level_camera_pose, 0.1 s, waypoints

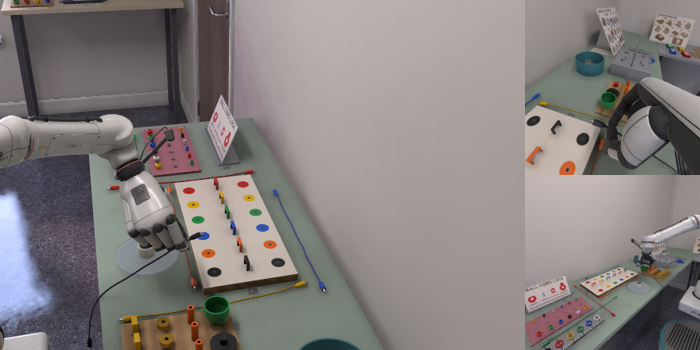R -143 882 1097, 43 90 10, 26 -1 -97, 0, tips 25 56 155, 27 74 157, 9 64 89, -15 61 80, -31 60 73. Base. Camera 1002, 2 53 85, 100 -4 0
R464720524543590510526499403000t500500500i500500500m500500500r500500500l500500500 B500500500

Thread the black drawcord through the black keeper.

R476735528543589512527500404001t500509495i501491495r500499501l501499500 B500499500
